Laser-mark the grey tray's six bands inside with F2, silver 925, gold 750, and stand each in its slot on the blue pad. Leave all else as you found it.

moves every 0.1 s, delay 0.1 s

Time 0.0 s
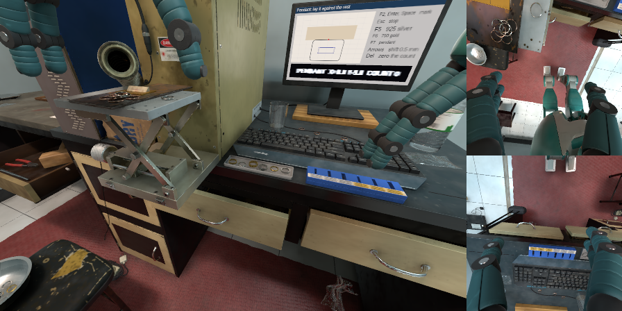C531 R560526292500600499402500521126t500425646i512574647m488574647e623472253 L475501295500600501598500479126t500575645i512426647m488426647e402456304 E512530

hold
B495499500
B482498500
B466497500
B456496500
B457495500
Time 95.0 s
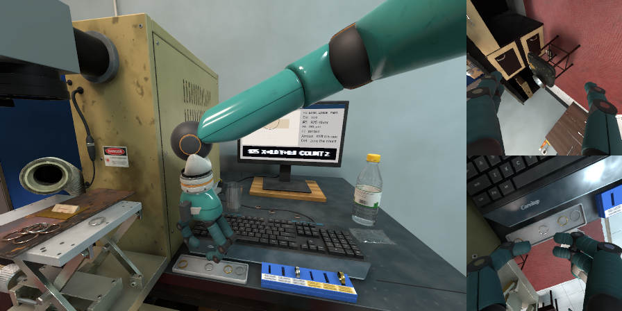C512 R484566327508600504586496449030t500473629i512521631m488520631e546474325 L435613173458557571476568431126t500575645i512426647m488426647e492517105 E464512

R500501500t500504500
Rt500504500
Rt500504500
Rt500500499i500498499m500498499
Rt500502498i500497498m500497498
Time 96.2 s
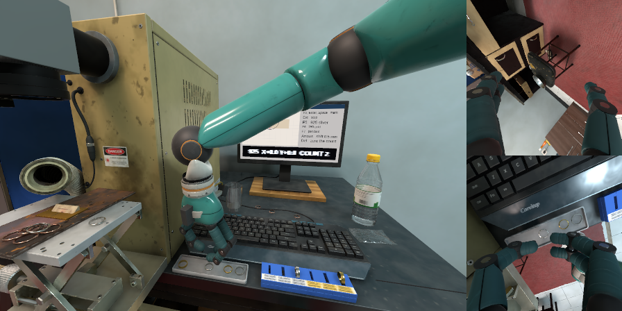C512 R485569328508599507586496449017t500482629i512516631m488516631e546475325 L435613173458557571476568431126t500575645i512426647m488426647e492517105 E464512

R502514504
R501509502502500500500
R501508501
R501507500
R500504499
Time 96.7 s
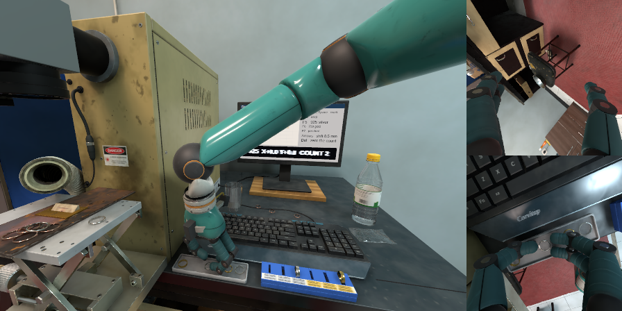C512 R486576330509599512586498449017t500482629i512516631m488516631e544478325 L435612173458557571476568431126t500575645i512426647m488426647e492517105 E464512

hold
hold
Rt500500501
Rt500504501i500496500m500496500
Ri500495500m500495500
Rt500501501i500498500m500498500
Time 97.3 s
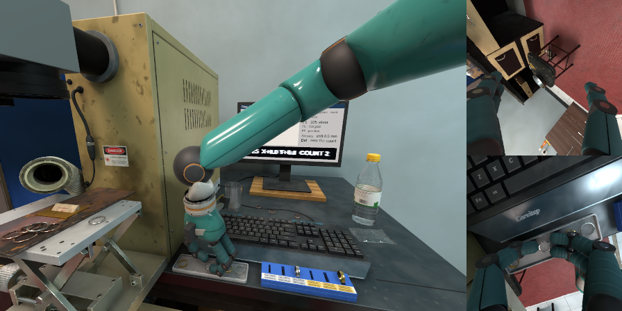C512 R486577330509599512586498449013t500484629i512515631m488515631e544479325 L435612173458557571476568431126t500575645i512426647m488426647e492517105 E464512

Rt500501498i500499499m500498499
Rt500503497i500499498m500497498
hold
Rt500504498i500498499
R500498500
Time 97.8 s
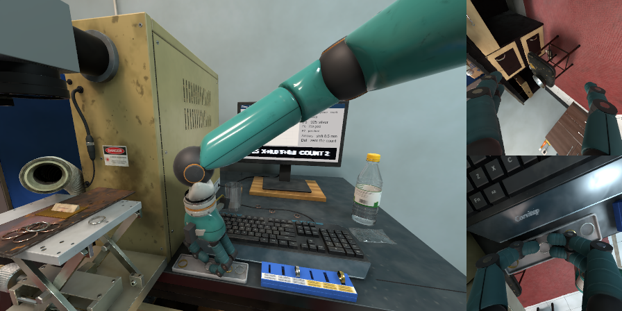C512 R486577330509599512586498449012t500485629i512512629m488515631e544479325 L435612173458557571476568431126t500575645i512426647m488426647e492517105 E464512

R500497500
R500495501m500495498
R500495500
R500493500
R500491500
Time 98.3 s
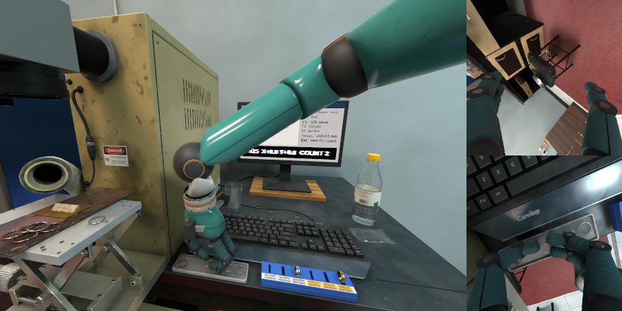C512 R486575330509599512586498449011t500485629i512510629m488515631e544478325 L435612173458557571476568431126t500575645i512426647m488426647e492517105 E464512

R500491500
R500492500
hold
hold
hold
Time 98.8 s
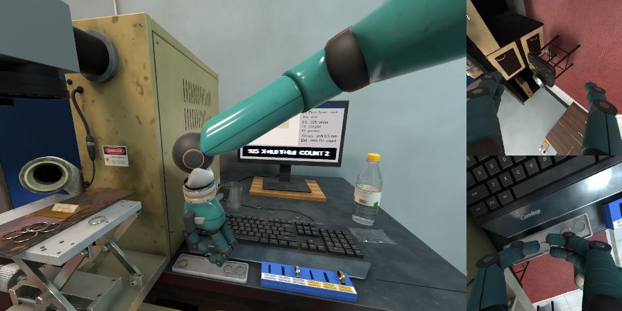C512 R486571330509599512586498449011t500485629i512510629m488515631e545475325 L435612173458557571476568431126t500575645i512426647m488426647e492517105 E464512

hold
R502492496501499499500
R504481491502497498500
R506469486504494497500
R507461481506492495500
R502457477508490495500e494469497
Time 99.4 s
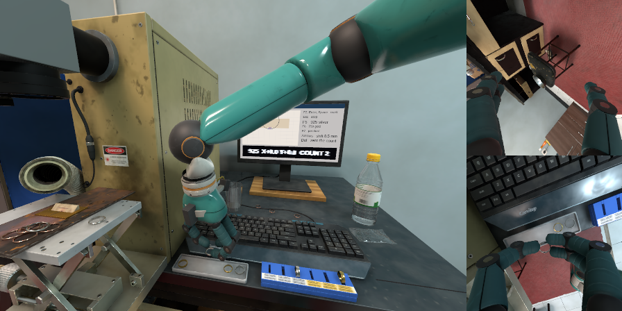C512 R488563326511598516588498453011t500485629i512510629m488515631e547470325 L435612173458557571476568431126t500575645i512426647m488426647e492517105 E464512

R496456475509490496500e488469495
R489458473511490498500e481473494
R483461471512489499500
R477463470513489500500
R473465472513490500500
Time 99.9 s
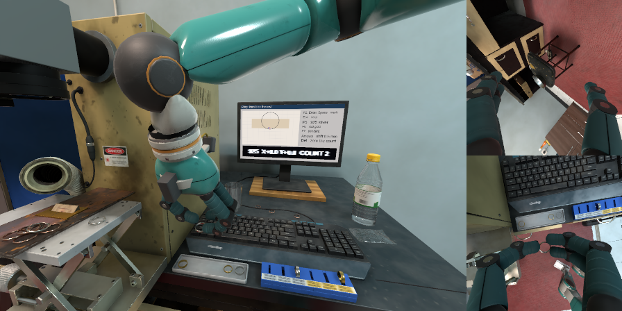C512 R484540313511592537596500471011t500485629i512510629m488515631e539455322 L435613173458557570476568431126t500575645i512426647m488426647e492517105 E464512

R468471473513490499500
R462475474514490498500
R457482477514490497500
R454488481513491495500
R451494484513492494500
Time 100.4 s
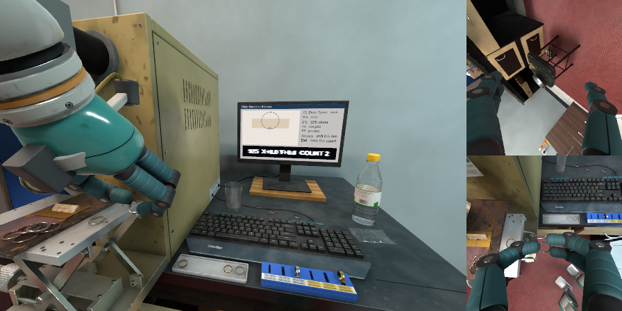C512 R468525300503581559599504489011t500485629i512510629m488515631e514447310 L435613173458557571476568431126t500575645i512426647m488426647e492517105 E464512

R450498487512493493500
R450501492512494492500
R455503499510495492500
R466507513507498491500
R478510525505501491500
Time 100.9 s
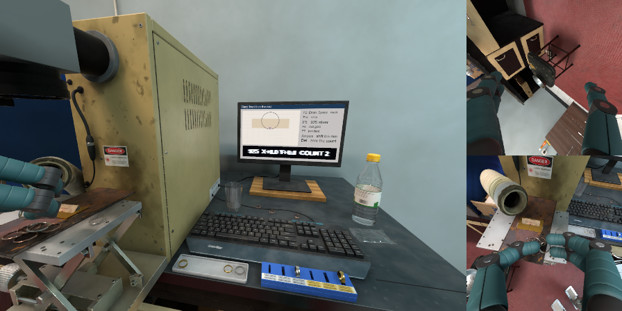C512 R438523294505563577599489503011t500485629i512510629m488515631e489452289 L435613173458557570476568431126t500575645i512426647m488426647e492517105 E464512

R490511528503500492500e494512493
R497508525502498494500
R501506521501497495500
R502507516500496496500
R502503510
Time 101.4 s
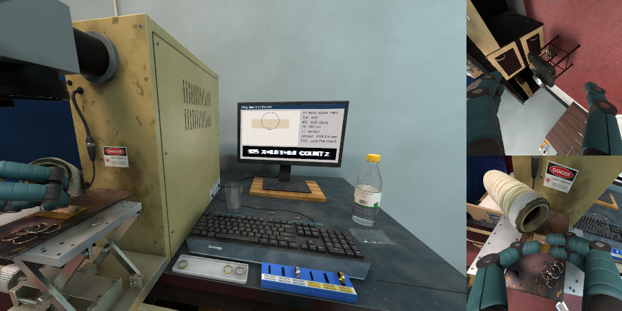C512 R433527306513557581597474503011t500485629i512510629m488515631e486458285 L435613173458557571476568431126t500575645i512426647m488426647e492517105 E464512

R501501504500499499500
hold
hold
hold
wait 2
R499501502
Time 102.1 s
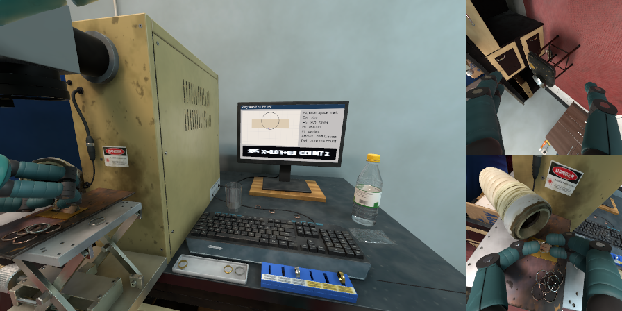C512 R433528309512557581596472505011t500485629i512510629m488515631e487458286 L435613173458557571476568431126t500575645i512426647m488426647e492517105 E464512

R499503505t500503500m500494497
R499504505
R500503504
hold
Rt500504497i500499500
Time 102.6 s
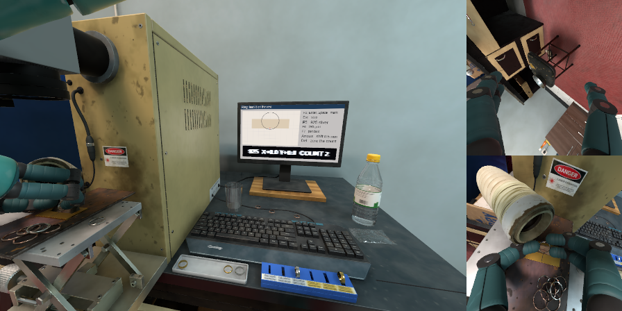C512 R433530311512557581596472505011t500485631i512510629m488514630e487460287 L435613173458557571476568431126t500575645i512426647m488426647e492517105 E464512

hold
hold
Rt500502499m500497499
Rt500500501i500501500m500499500
Rt500498500i500502500m500502500
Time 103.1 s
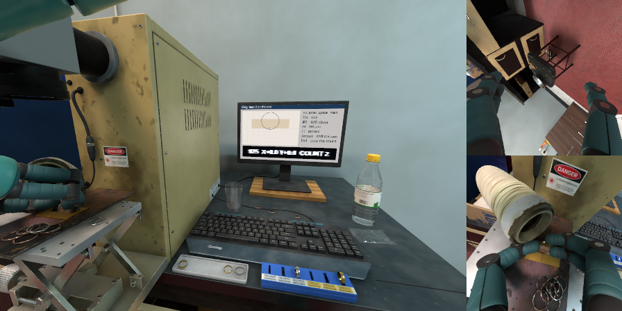C512 R433530311512557581596472505010t500485630i512510629m488514631e487460287 L435613173458557571476568431126t500575645i512426647m488426647e492517105 E464512

Rt500497500i500504500m500503500
Rt500496500i500505501m500504500
Rt500498499i500505501m500502500
Ri500504501
Ri500503501
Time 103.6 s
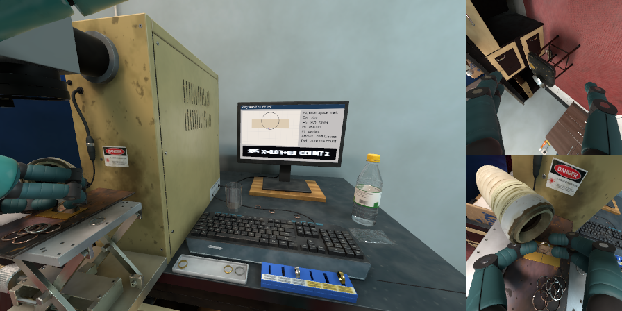C512 R433530311512557581596472505018t500481630i512515629m488518631e487460287 L435613173458557571476568431126t500575645i512426647m488426647e492517105 E464512

hold
Ri500501501
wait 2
R499498493t500492500i500508500m500508500
R499494485500499500500t500484502i500517503m500516503
R503490477498495500500t500482508i500524514m500524514
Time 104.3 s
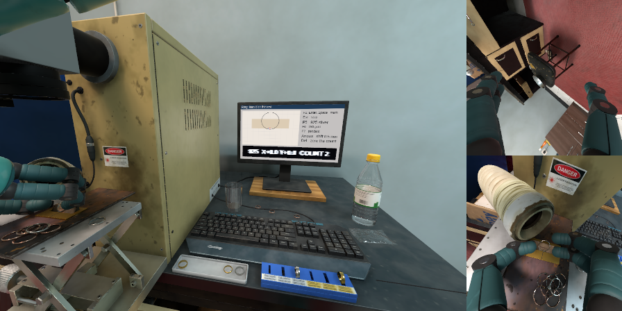C512 R433529309512557581596472506026t500478630i512521631m488521631e487460286 L435613173458557571476568431126t500575645i512426647m488426647e492517105 E464512

R510488473495492501500t500481515i500520515m500520515
R524488475493493504500
R537490481492497508500
R545495497493504510500e530480530
R549501513495510511500
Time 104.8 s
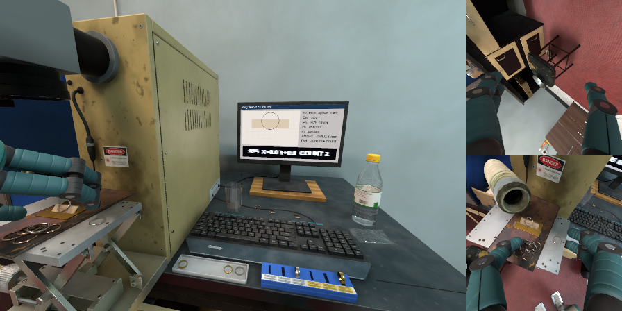C512 R445523297499566575597482517072t500455646i512544646m488544646e494449293 L435613173458557571476568431126t500575645i512426647m488426647e492517105 E464512

R551505522496514512500
R549506526496515512500
R546509530496515512500t500499500
R543511533496515511500
R540513536496515510500
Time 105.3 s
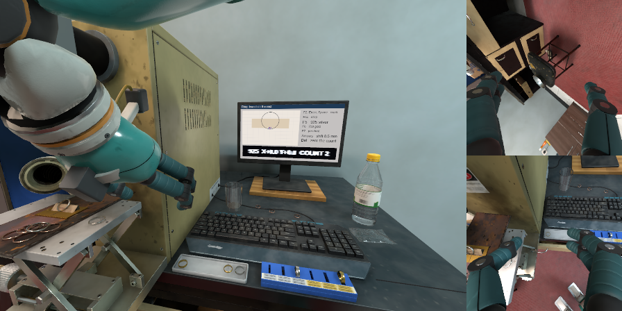C512 R471527310501571570600506493072t500455645i512544646m488544646e515446311 L435612173458557571476568431126t500575645i512426647m488426647e492517105 E464512

R538515538495515510500
R535516539495514510500
R533517542496514510500
R529517544496514510500
R525517545497514510500
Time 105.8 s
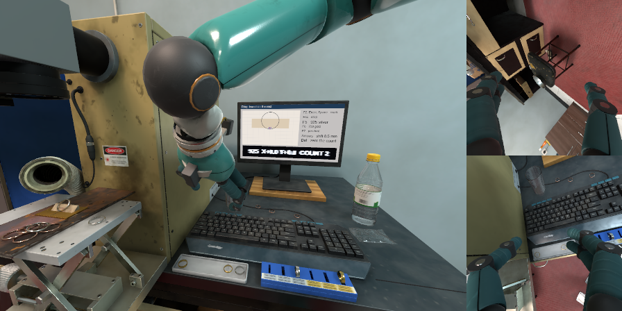C512 R491535332505578563591522465072t500455645i512544646m488544646e543450322 L435612173458557571476568431126t500575645i512426647m488426647e492517105 E464512

R520517548498514510500e530509503
R513517550500514510500
R502514551503513511500
R492513551505512510500
R482510549507511509500
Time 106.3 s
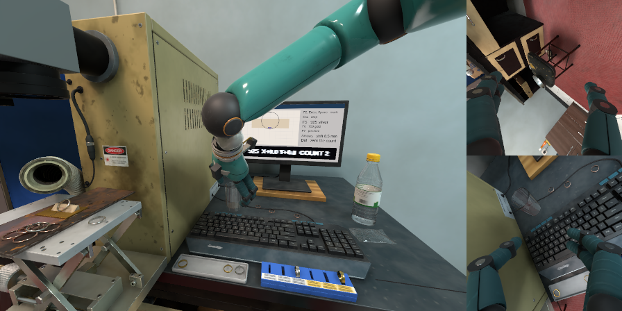C512 R497544359506579561572539443072t500455645i512544646m488544646e557457325 L435612173458557571476568431126t500575645i512426647m488426647e492517105 E464512

R477509546509509508500
R477511539509508507500
R481514529507506506500
R489518515
R495518504
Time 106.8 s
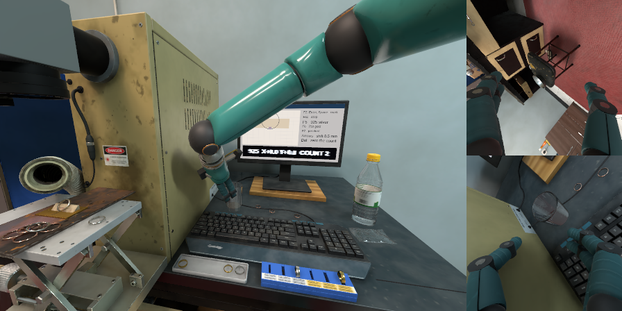C512 R487551380507571570557555439072t500455645i512544646m488544646e546468325 L435612173458557571476568431126t500575645i512426647m488426647e492517105 E464512

R498512500501500501500
hold
hold
hold
hold
hold
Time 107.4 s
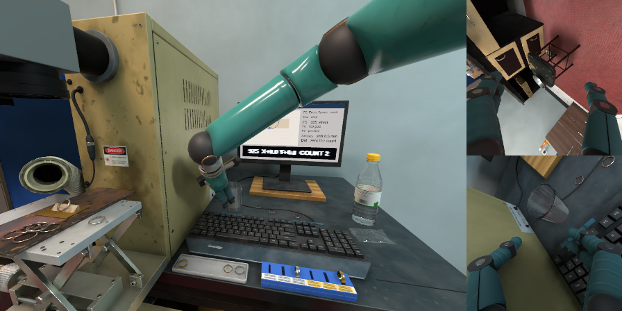C512 R487555381506571570556556439072t500455645i512544646m488544646e544472325 L435612173458557571476568431126t500575645i512426647m488426647e492517105 E464512

hold
R500506499
R500512499e494505499
R500514500
R500511500
R500510500
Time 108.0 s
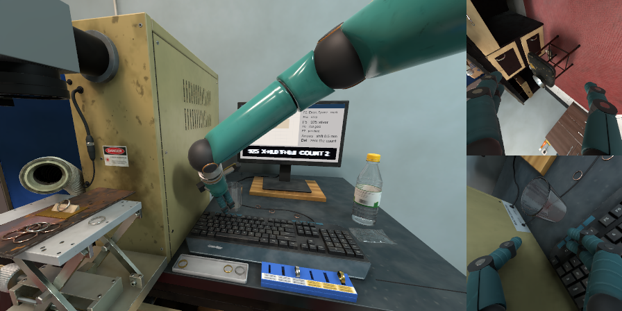C512 R486560381506571571556556439072t500455645i512544646m488544646e542474324 L435612173458557571476568431126t500575645i512426647m488426647e492517105 E464512

R500506500
R500503500
R500500500
R500496500
R500491500
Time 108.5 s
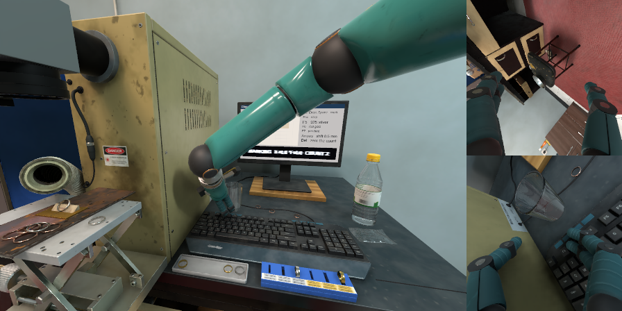C512 R486562380506571570556556439072t500455645i512544646m488544646e541476324 L435613173458557571476568431126t500575645i512426647m488426647e492517105 E464512

R500488500
R500487500
R500492500
hold
hold
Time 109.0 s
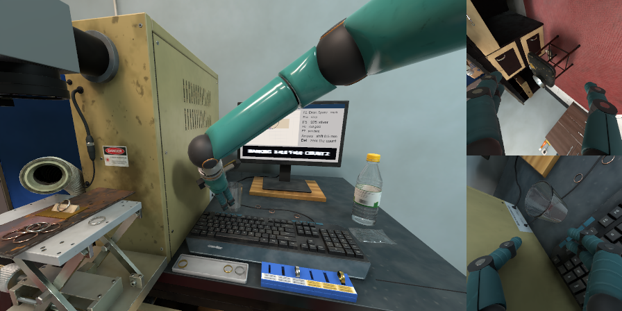C512 R486557380506571570556556439072t500455645i512544646m488544646e543473325 L435613173458557571476568431126t500575645i512426647m488426647e492517105 E464512

R500490500t500504495i500496494m500496494
R501480496500499499500t500508491i500488484m500488484
R506477481498495496500t500512485i500488485m500489485
R512479464495491493500t500511488i500490490m500490490
R515482455494489492500t500508493i500490497m500490497
